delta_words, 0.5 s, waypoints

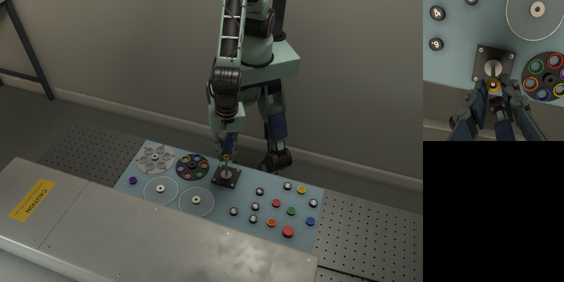R 25 825 715, 0 100 0, -99 0 -11, 21. Camera 941, -2 73 68, 100 2 0

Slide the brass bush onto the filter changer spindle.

R down 32 cw 14 close 11
